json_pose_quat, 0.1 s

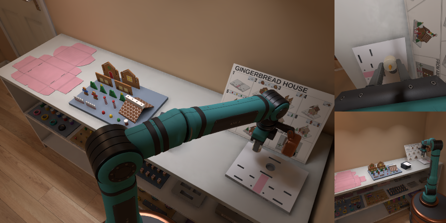R 458 -430 107, 1 1 -100, 93 -38 1, 34. Camera -227 -277 959, 66 21 -72, 25 -97 -5
{"arm": {"position": [0.458, -0.430, 0.107], "rotation": [0.001, -0.829, -0.559, -0.006], "gripper": 0.034}}

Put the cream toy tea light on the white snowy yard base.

{"arm": {"position": [0.430, -0.488, 0.082], "rotation": [0.000, -0.839, -0.544, -0.002], "gripper": 0.000}}
